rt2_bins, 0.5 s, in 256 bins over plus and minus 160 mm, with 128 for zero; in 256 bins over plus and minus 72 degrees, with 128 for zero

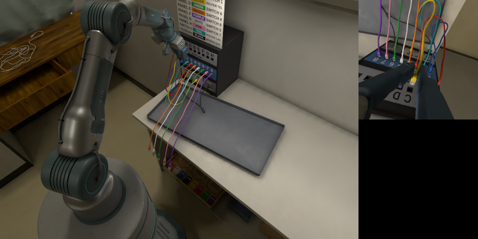R 723 301 989, 38 -1 -93, -2 100 -2, 10. Base. Camera 61 -424 1681, 40 50 -77, 70 -71 -9

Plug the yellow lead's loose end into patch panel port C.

0 140 130 129 129 129 127 255 128 128 128
